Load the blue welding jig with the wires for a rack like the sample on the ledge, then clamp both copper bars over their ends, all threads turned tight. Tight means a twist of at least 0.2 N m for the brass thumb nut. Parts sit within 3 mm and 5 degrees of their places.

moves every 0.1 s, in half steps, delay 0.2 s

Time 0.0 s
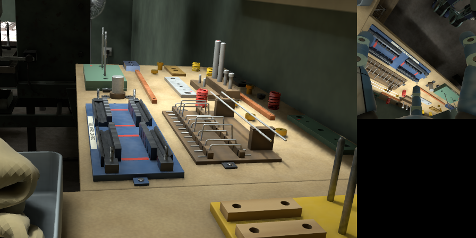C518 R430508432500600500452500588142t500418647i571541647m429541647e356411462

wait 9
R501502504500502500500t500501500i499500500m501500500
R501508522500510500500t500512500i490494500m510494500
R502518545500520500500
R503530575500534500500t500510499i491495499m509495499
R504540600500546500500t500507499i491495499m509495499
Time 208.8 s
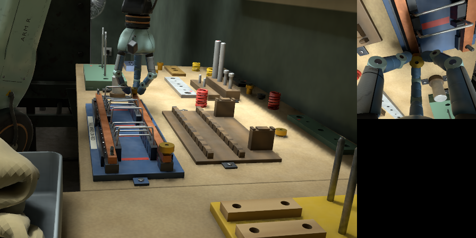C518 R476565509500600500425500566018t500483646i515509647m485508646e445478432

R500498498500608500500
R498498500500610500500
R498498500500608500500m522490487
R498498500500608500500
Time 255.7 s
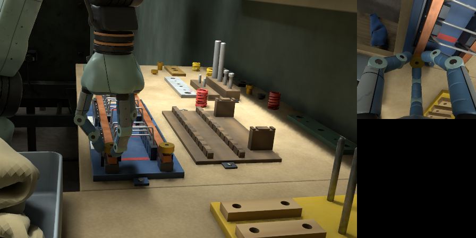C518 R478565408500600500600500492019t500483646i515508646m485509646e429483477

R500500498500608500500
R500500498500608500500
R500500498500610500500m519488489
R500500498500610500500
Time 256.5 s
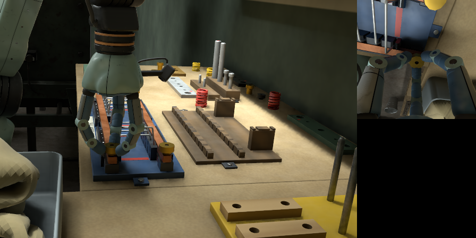C518 R478565409500600500476500403019t500483646i515508646m485509646e429483477

R498500498500606500500i478490487m519488489
R498500498498606500500
R498500498498608500500
R498500498500608500500
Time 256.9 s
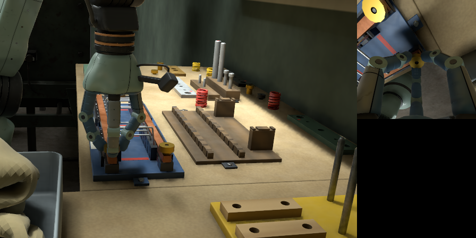C518 R479565408500600500412500452019t500483646i515508646m484508646e429483477

R498500498500608500500
R498500500500606500500
R498502500500608500500
R498502500500584500500
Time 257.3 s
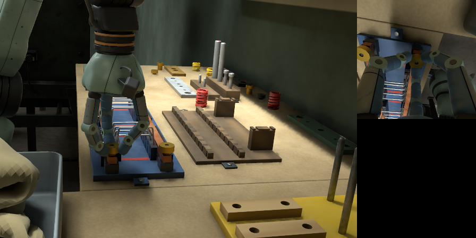C518 R479565408500600500405500531019t500483646i514509646m484508646e429483477

R498500500500540500500
hold
hold
Rt500513494i484492492m516492492
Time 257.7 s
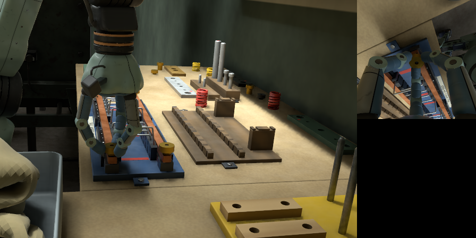C518 R478565408500600500423500564019t500483647i515509646m483508647e429483477

Rt500505498i494497498m506497498
Rt500499500i501500500m499500500
Rt500497500i502502500m497501500
Rt500497500i503502500m497502500
hold
Ri501500500m500501500
hold
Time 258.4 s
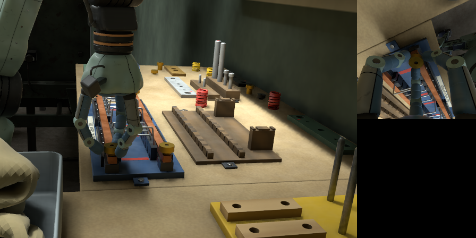C518 R478565408500600500423500564026t500479647i518511646m480510647e429483477

R500500500500492500500
R500494500500452500500
R500488500500408500500
R500484500500388500500t500499500
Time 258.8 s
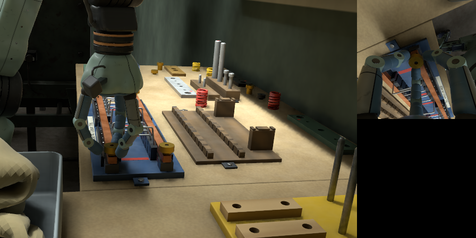C518 R478564408500600500414500551026t500479647i518511646m481510647e429483477

R500486500500384500500i501501500
R500492500500386500500m500501500
R500498500500386500500
R500500500500382500500
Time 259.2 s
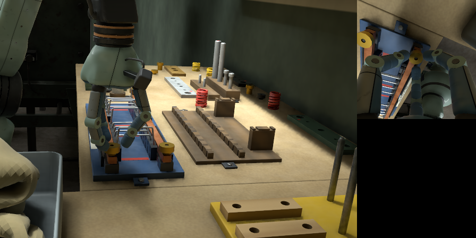C518 R478562408500600500405500469027t500478647i518511646m481510647e429482478

R500500500500384500500i501500500
R500500500500384500500
R500500500500384500500
R500500500500384500500
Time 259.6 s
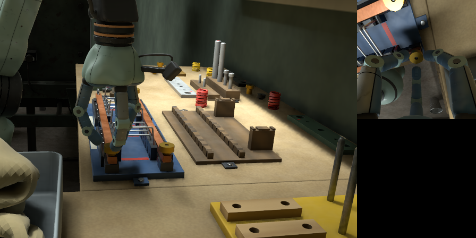C518 R478562408500600500464500407028t500478647i519511646m481511647e429482478

R500500500500384500500
R500500500500384500500
R500500500500386500500
R500500500500384500500
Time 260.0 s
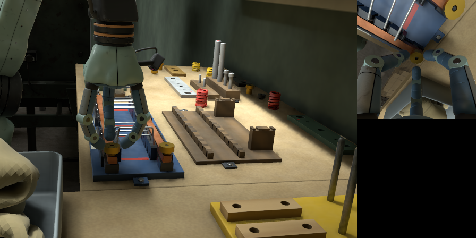C518 R478562408500600500549500413028t500478647i520511646m481511647e429482478

R500500500500382500500
R500500500500384500500
R500500500500386500500
R500500500500386500500
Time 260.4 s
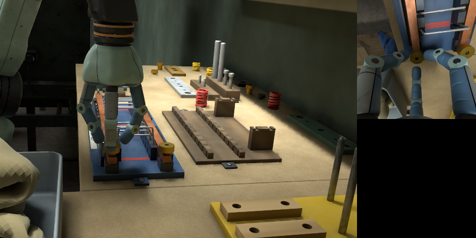C518 R478562408500600500599500483028t500478647i520511646m481511647e429482478

R500500500500386500500
R500500500498386500500
R500500500498382500500
R500506500500384502500
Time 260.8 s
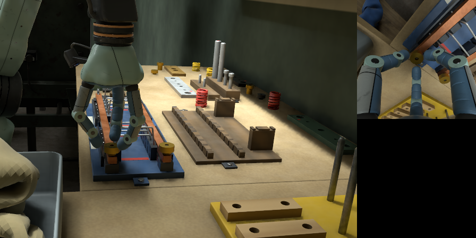C518 R478562408500600500577500564028t500478647i520511646m481511647e429482478

R500512500500386502500
R502514500500384500500
R500514500500394500500
R500510500500432500500
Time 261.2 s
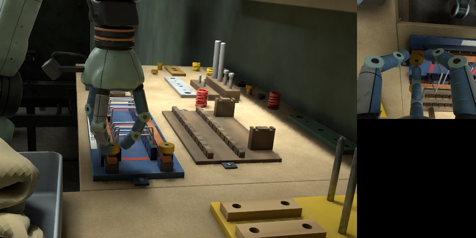C518 R478564408500600500500500600028t500478647i520511646m481511647e429483477

R500504500500476500500
hold
hold
Rt500506500i496498500m505497500
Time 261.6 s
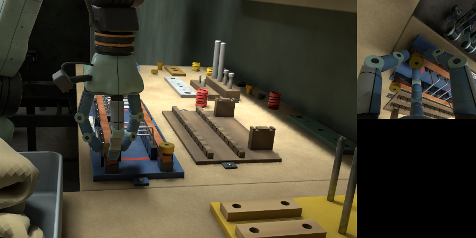C518 R478565408500600500470500595028t500478647i520511646m481511647e429483477

hold
Rt500506500i496498500
Rt500501499i496498500m500500499
Rt500505498i495497498m507496497
Rt500512494i488493493m515491492
Rt500514493i485491491m518489490
Rm517490491
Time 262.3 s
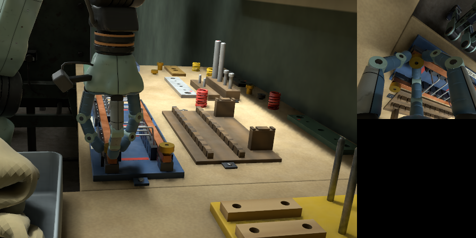C518 R478565408500600500470500595020t500483647i515509646m484510647e429483477

R500498500500524500500t500513494i487491492m516490491
R500498500500566500500
R500498500500598500500m515489491
R500498500500606500500t500514494i485492492m516488491
R500498500500608500500t500515493i483490490m518487489
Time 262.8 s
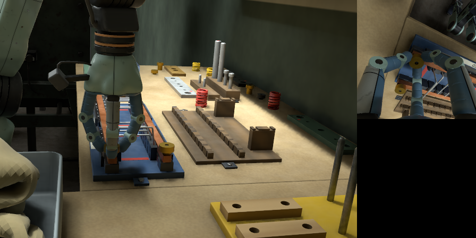C518 R478565408500600500503500600019t500483647i516509646m485510647e429483477

R500498500500608500500t500517491i481489488m519485487
R500498500500608500500t500518491i480489488m520485487
R500498500500608500500
R500498500500608500500
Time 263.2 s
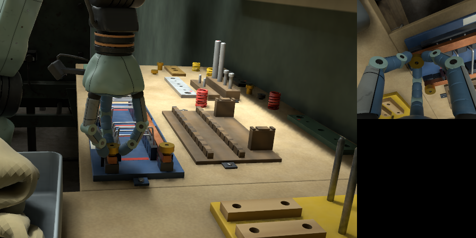C518 R478565408500600500575500567019t500483647i515509646m485510646e429483477

R500498500500608500500
R500498500500608500500
R500498500500608500500
R500498500500606500500m519484487
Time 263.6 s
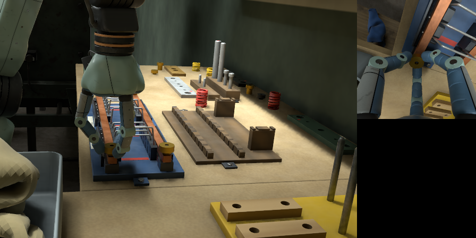C518 R478565408500600500600500491019t500483647i515509646m485510646e429483477

R500498500500608500500
R500498498500608500500
R500498498500608500500
R500498500500608500500
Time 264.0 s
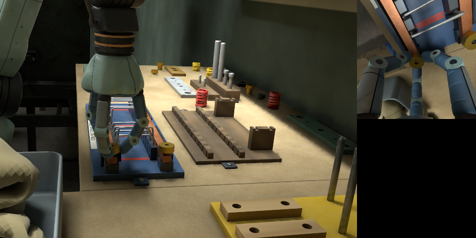C518 R478565408500600500562500421019t500483647i515509646m485509646e429483477

R498498500498608500500
R498498500498608500500
R500498500500608500500
R500498498500608498500
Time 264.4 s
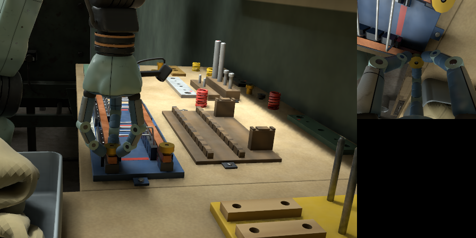C518 R478565408500600500485500401019t500483647i515509646m485509646e429483477

R498498500500608498500
R498498500500608500500
R500498500500606500500
R500498500500608500500
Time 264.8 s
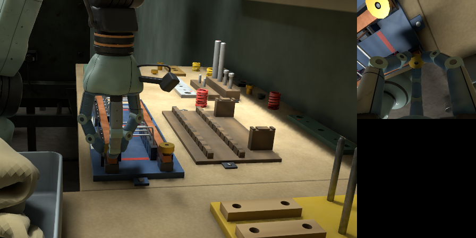C518 R478565408500600500418500443018t500483647i515509646m485509646e429483477

R500498500500610500500
R500498500500608500500
R500498500500606500500
R500498500500582500500
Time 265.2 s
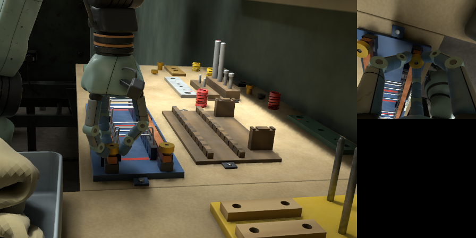C518 R478565408500600500403500522018t500483647i515509646m485509647e429483477

R500498500500538502500
R500498500500510502500t500516492i484489490m516485489
Rt500513494i487491493m513487492
hold
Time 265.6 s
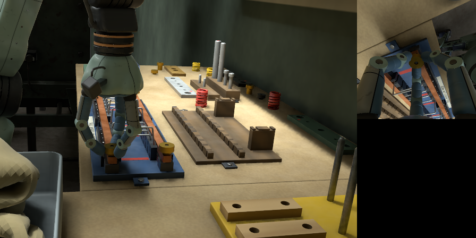C518 R478565408500600500424500564019t500483647i515509646m485509647e429483477

Ri487491492
Rt500510495i490493494m510490494
Rt500504498i497498498m504497498
Rt500499500i501501500m499501500
Rt500497500i503502500m497502500
Rt500496500i503502500m496502500
hold
Ri501500500
